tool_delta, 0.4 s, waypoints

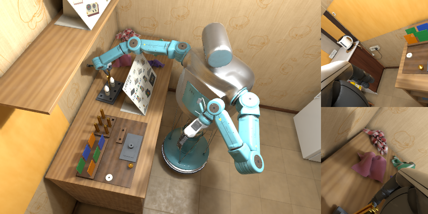R -327 1143 1114, 2 100 3, 34 -3 94, 4, tips 16 33 124, 17 59 126, 6 45 63. L 193 884 444, 0 100 0, 77 0 64, 96, tips 15 12 123, 21 -106 124, 4 -106 125. Base. Camera 1271, 5 82 58, 100 -7 0

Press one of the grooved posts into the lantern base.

R500498464500500495508t500494500i498507500m500500502 L500500500 B500500500
